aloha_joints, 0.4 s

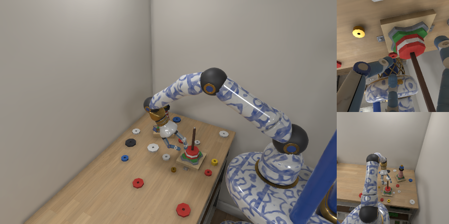R joints -22 54 -11 79 3 81 127, 470 88 108, -51 -22 -83, -32 -85 41, 66, tips 0 -8 147, 70 41 147, -29 17 147. Torso joints 573. Base. Camera 2 738 843, 53 -64 -56, -76 -65 2
[-0.382, 0.935, -0.197, 1.377, 0.057, 1.419, 2.208, 0.46, 0.000, -0.008, 0.147, 0.070, 0.041, 0.147, -0.029, 0.017, 0.147, 0.573, 0.000, 0.000, 0.000]

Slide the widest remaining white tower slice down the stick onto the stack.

[-0.474, 1.002, -0.176, 1.262, -0.147, 1.395, 1.980, 0.46, 0.000, -0.008, 0.147, 0.070, 0.040, 0.147, -0.029, 0.017, 0.147, 0.573, 0.000, 0.000, 0.000]
